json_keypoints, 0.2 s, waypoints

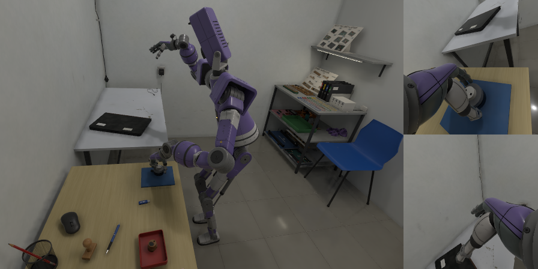R 391 -460 554, 74 8 -67, 31 -92 23, 96, tips 15 -12 123, 21 106 124, 4 106 125, -13 107 122. L 387 128 42, -2 0 -100, -69 73 2, 71, tips 15 -3 124, 24 -90 125, 6 -90 125, -10 -40 66. Base. Camera 432 1118 847, -23 -84 -50, -97 21 10
{"right": {"points": [302.4, -469.7, 634.9, 372.8, -406.9, 540.8, 408.6, -513.9, 567.6], "thumb": [14.9, -12.0, 123.1], "index": [21.1, 105.6, 124.2], "middle": [3.9, 106.3, 125.3], "ring": [-12.5, 106.7, 121.6]}, "left": {"points": [389.7, 127.2, 161.7, 355.3, 160.8, 42.7, 418.0, 94.5, 40.9], "thumb": [15.1, -3.4, 124.2], "index": [23.7, -89.7, 125.3], "middle": [6.4, -89.7, 125.0], "ring": [-9.9, -40.0, 65.8]}, "base": [0.0, 0.0, 0.000]}

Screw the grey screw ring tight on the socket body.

{"right": {"points": [303.0, -469.2, 636.0, 373.4, -406.7, 541.7, 409.0, -513.8, 568.6]}, "left": {"points": [389.3, 126.7, 163.8, 342.6, 125.6, 44.0, 434.7, 128.9, 43.5], "thumb": [15.0, -3.0, 124.2], "index": [23.6, -89.9, 125.3], "middle": [6.4, -88.7, 125.0], "ring": [-9.9, -40.0, 65.9]}, "base": [0.2, -0.3, 0.000]}
